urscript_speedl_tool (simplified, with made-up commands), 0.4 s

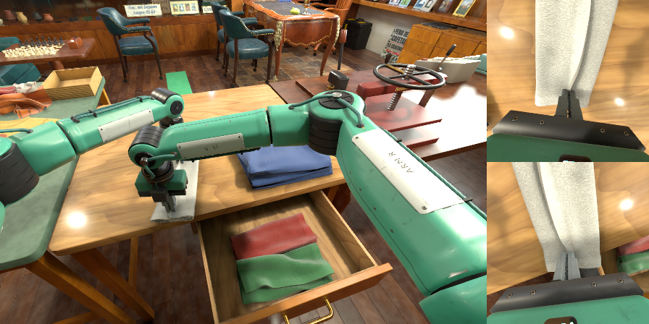R -197 502 369, -1 100 0, 100 1 6, 3. L -214 504 566, -2 100 0, -100 -2 -6, 3. Base. Head -8 42. Camera 1308, 0 67 74, 100 0 0

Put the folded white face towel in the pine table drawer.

right: speedl(in_tool([-0.001, -0.014, -0.025, -0.05, -0.01, -0.02]), a=5)
right: rq_move(245)
left: speedl(in_tool([-0.001, 0.014, -0.027, 0.06, 0.00, 0.00]), a=5)
left: rq_move(245)
set_base([0.000, 0.000, 0.000])
set_head([0.00, 0.00])
